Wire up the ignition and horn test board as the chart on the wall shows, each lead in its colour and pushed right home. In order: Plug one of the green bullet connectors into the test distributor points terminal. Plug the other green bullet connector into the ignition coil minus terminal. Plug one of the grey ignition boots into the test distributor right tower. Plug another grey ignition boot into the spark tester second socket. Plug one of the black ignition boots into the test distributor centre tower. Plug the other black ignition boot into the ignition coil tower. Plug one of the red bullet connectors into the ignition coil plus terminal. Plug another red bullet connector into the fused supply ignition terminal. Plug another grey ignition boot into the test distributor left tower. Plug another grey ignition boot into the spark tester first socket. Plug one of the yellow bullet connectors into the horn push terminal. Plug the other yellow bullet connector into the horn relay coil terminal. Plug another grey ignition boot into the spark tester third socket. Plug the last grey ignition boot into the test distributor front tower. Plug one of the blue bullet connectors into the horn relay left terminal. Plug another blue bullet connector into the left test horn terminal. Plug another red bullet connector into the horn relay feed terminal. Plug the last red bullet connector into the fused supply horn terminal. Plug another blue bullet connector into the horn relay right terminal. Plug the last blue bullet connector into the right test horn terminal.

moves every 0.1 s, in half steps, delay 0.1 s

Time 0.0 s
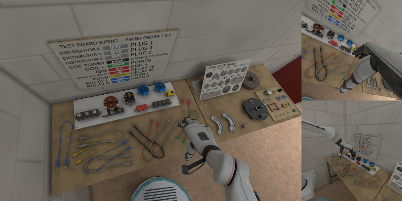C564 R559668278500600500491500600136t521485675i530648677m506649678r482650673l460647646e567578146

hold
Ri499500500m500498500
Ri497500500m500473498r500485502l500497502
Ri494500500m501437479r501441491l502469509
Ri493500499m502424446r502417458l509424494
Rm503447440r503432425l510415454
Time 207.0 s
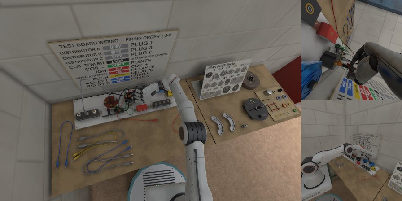C564 R489711368413534535462497408000t525552655i526577657m510563590r486561580l468560572e561644282

hold
hold
Rt501509496i502492496m500501499r500501499
Rt501506497i501494497
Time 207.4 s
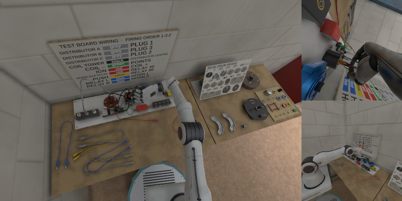C564 R489713369412530537460495409000t525552655i526577657m510563590r486561580l468560572e562647283

hold
hold
R502498499
R502502501
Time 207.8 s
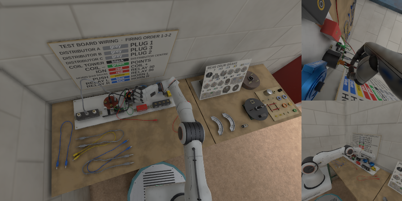C564 R489713369412530537459495409000t525552655i526577657m510564589r486561579l468560572e562647283

R503506503502500499500
R502506506
R502506506504500499500
R502508501
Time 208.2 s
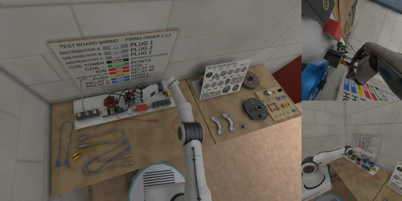C564 R489714370412530538460496409000t525552655i526577657m510564589r486561579l468560572e562650283

R502506499
R501506498
R501506498
R501506498
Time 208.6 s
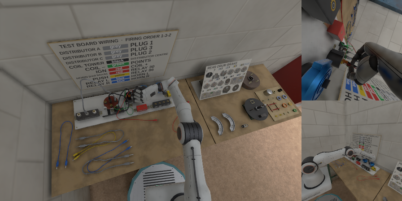C564 R489716371412530538460497409000t525552655i526577657m510564589r486561579l468560572e562651284

R501504498
R501502498
R501504498
R501504498
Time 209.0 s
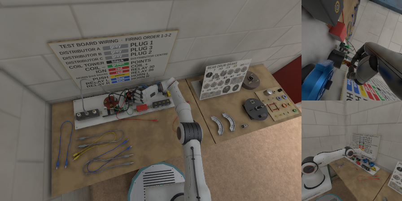C564 R489718371412529538459497409000t525552655i526577657m510564589r486561579l468560572e562652284

R501504498
R499506498t501508496i501493496
R501498498t502509496i502491496
Ri502491495
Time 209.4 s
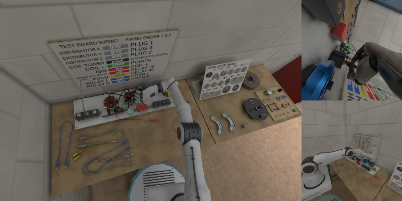C564 R489719371412529538459497409000t524552655i526577657m510564589r486561579l468560572e562653284

hold
R499498498t501510495
hold
hold
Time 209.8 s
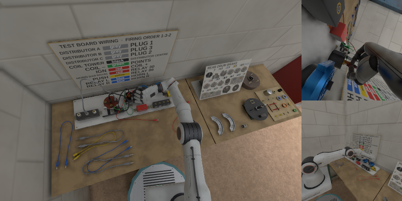C564 R489718371412530538459497409000t525552655i526577657m510564589r486561579l468560572e562652284

Rt501508496i501492496
R499502498t502510495i502491495
R499506498
R499508498t502511495i502489494
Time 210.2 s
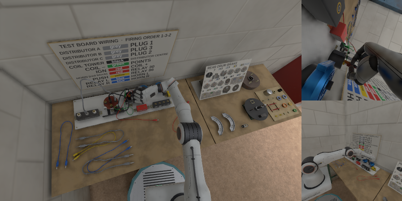C564 R489718371412529538459497409000t525552655i526577657m510564589r486561579l468560572e562653284

R502512499t502513494i501487493
R502510499t503516492i502485491
R501512498t504518491i504483490
R501516498t504520490i504481489
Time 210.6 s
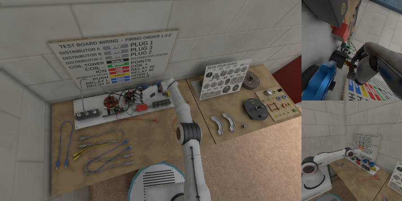C564 R489720371412529538460497409000t524553655i526577657m510564589r486561579l468560572e562654284

R501518498t504521488i504480487
R501520498
R499522498
R502518499i504479487
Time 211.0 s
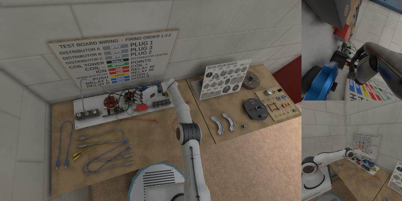C564 R489721371412529538460497409000t523553654i527578657m510564589r486561579l468560572e562656284

R501522498
R501522498
hold
hold
R501506498500500500500t503511495i503487493
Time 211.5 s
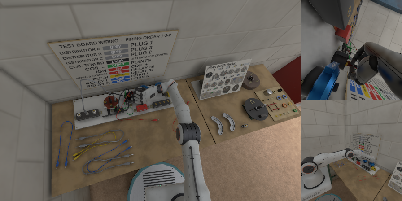C564 R489722371412529538459497409000t522554654i526578658m510564589r486561579l468560572e562657284

R501496498t500501500i500499500
R500494500t500499500i500501500
R502494499t500498500i499502500
R505492496498500494500t500497500i500502500
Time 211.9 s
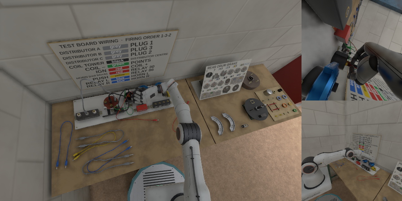C564 R489721371412530538459497409000t522553654i526579658m510564589r486561579l468560572e562655284

R510488493494500485500t500497500i500502500
R520484488489500476500t501493500i499509499m500498505r500499502l500499502
R529480485487500468500t501496500i499507499m499499508r500497508l501497507
R542470480483498461500t501498500i499504499m499499508r500498506l501498505
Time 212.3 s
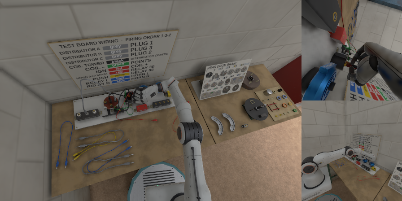C564 R492720370416540537459497409003t522549654i526583658m510564590r486561580l468559573e562649283

R552464477480498458500t501500500m499500509r500498509l501498507
R548464478486500473500m500500503r500498507l500500504
R540470478494498487500m500500503r500498505l500500504
R543480467495492483500m500500503r500500503l501500502
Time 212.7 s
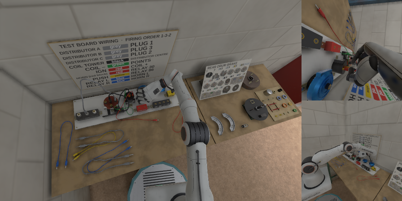C564 R502715366429563531458498409007t524546654i525588657m509562601r486557591l469556581e562637280

R546488456492486471500m500499505
R536506450487482462500m500500503l501499501
R524524454485480454500m500500502l500499501
R518532455484478451500l500499501
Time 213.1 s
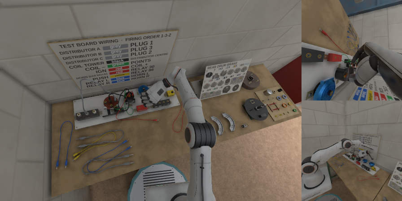C564 R512714357440577523465501406007t524546654i525588657m509561604r486557594l470556583e562629277

R522530452486478450500
R523530450486480450500l501500501
R521532450486480450500
R519534451484480451500
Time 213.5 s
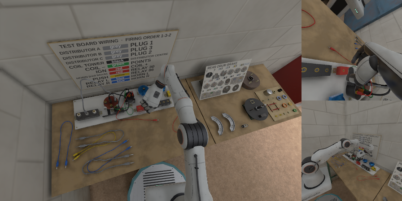C564 R518722347469595508480502402007t524546654i525588657m509561605r486557594l470555584e554630277

R519536451484480451500
R519534451486480450500
R519536449486482450500
R519542451486482452500
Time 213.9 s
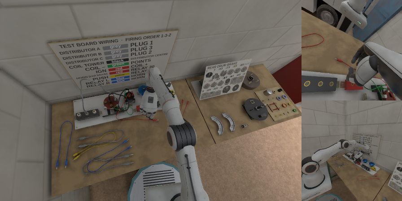C564 R525729336503600497495497400007t524546654i525588657m509561605r486557594l470555585e544635277

R518550455487484456500
R512552470492490471500
R504546484496496487500
R502526493
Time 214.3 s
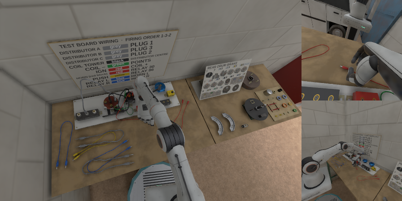C564 R530739328533594492504490401007t524546654i525588657m509561605r486557594l470555585e536643277

hold
hold
hold
R502500499
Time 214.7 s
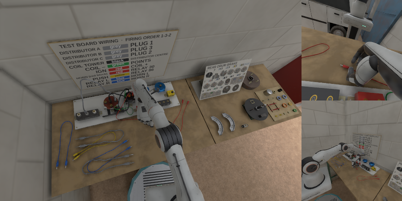C564 R530742327535593491504489401007t524546654i525588657m509561605r486557594l470555585e535646277

hold
hold
R501498498
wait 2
R504500499t501498500i500501500
R508500498500498500500
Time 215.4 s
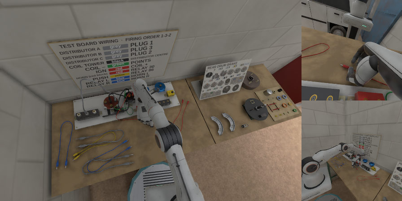C564 R530742327534593491504489401007t524546654i525588657m509561605r486557594l470555585e535646277

R512502499t500499500
R514502498500498500500
R513502496
R512504497502498499500
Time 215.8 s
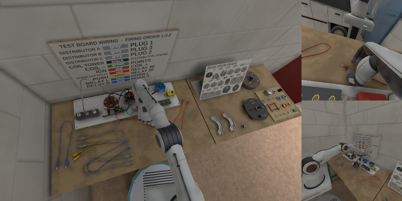C564 R532743328535593492505489401009t524545654i525589657m509562605r486557594l470555585e536646277

R510504499
R506506498
R504508499
R503510497
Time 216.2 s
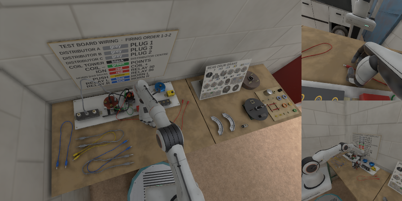C564 R534745327535593493506490401009t524545654i525589657m509562605r486557594l470555585e536645277

R503508497
R501508498
R502506499
R501498498
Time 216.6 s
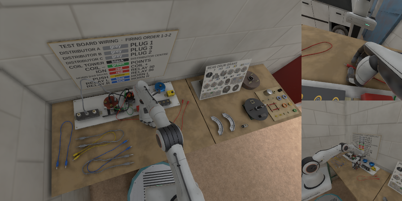C564 R534747327535593493506490401009t524545654i525589657m509562605r486557594l470555585e536646278

hold
Rt500499501
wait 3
R502500499
R502502499
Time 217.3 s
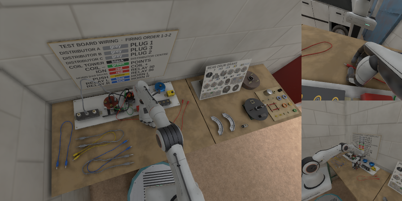C564 R534747327535593493506490401009t524545655i525589657m509562605r486557594l470555585e536646278

hold
hold
Rt500504501i501495500
hold
Ri500494499
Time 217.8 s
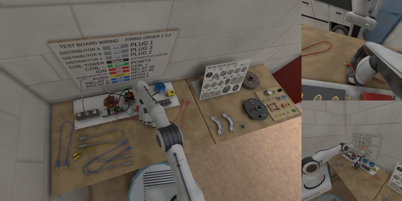C564 R534747328535593493506490401005t525547655i525587657m509562605r486557594l470555585e536646278

Rt499503500i500494500
Ri500495500
Rt499503500i500495500
Rt500503500i501494500
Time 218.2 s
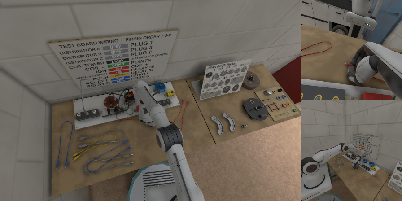C564 R534747328535593493506490401000t525551654i526580657m509561605r486557594l470555585e536646278

Rt499499500i500499499
Rt500502498i501496497m500500499r500500498l500500499
Rm500500497r500500497l500501497
Rt500504499m500500496r500500496
Ri500497499m500500496r500500496l500501497
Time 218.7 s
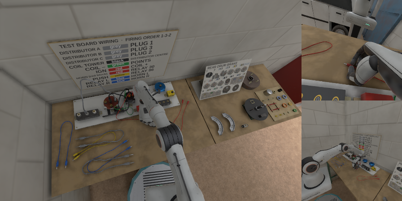C564 R534747328535593493506490401000t525552654i526578656m509562604r486557592l470556583e536647278

Rt500504499i500496499m500500496r500501496l500500497
Rt500505498m500500496r500501496l501501497
Ri501495498m500500496r500501496l501501497
R503488497t500506497i501494497m500501496l500501497
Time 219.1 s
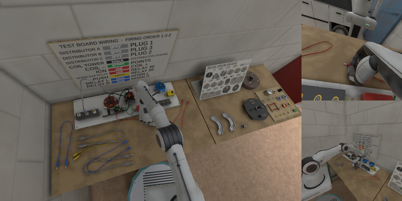C564 R534747328535593493506490401000t525552654i526578657m509562598r486558587l470557579e536647278

R501466498t501507497r499501498
R499450504504506513500t501508497i501493497m500501498r499501498
R495446512511518532500m500500498r499501498l501500498
R494458514516526543500t501509496i502492496m500500498r500501498
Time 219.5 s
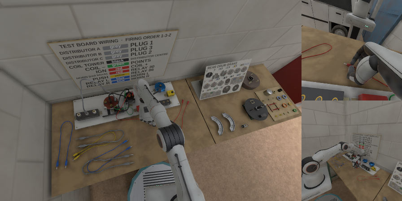C564 R533741328531595493505491401000t525552654i526578657m509563594r486559584l469558576e537641277

R487470518521530546500t501510496i502491495r500501498
R485478519524532547500i502490495m500500499l500501499
R484480517524532547500t501511495
R485482513526532547500i502489494m500501498r500501499
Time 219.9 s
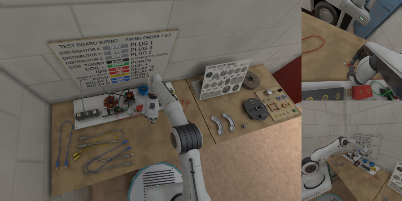C564 R528735332500600504484504401000t525553655i526578657m509563592r486560582l469558574e549624273

R482484511528530546500t501512494i502488493r500501499l500500499
R482484511528532546500
R479484512528534546500m500500499r500501498
R476482511529534544500
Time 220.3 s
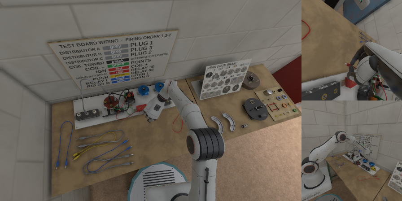C564 R522732336472592526459512410000t525553655i526578657m509564590r486561581l469559573e558611266

R476482509531536541500
R476484509530536539500
R476486509529534535500
R474488510528534532500
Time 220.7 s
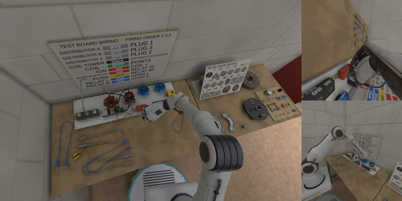C564 R516728340457574553433513427000t525553655i526578657m509564590r486561580l469559573e564602258

R476490509527536530500
R471488506525536528500
R464482506524536526500
R461478509526538526500
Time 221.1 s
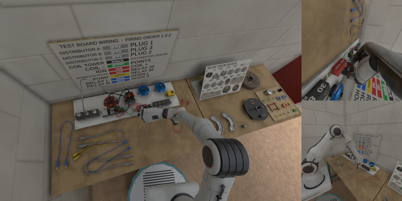C564 R510725344460553575414507449000t525553655i526577657m509564590r486561580l469559573e564600256

R466478514526540526500
R479494514522536519500
R492518515515524510500
R499526511509512504500
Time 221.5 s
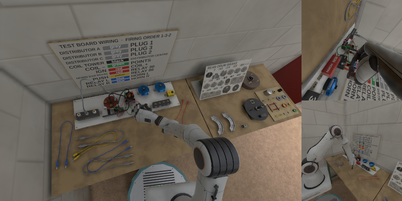C564 R503721348476534591403498476000t525553655i526577657m509564590r486561580l469559573e557601257

R502514506
hold
Rt502509496i502492496m500501499l501501499
R501498498t501506497i501495497r499500499
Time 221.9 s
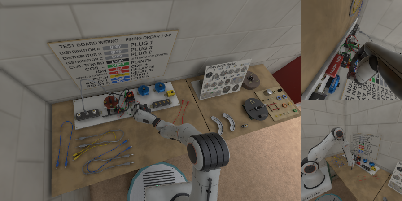C564 R503724350481530593402497481000t525553655i526577657m509564590r486561580l469559573e555605260

Rm500500499
hold
hold
hold
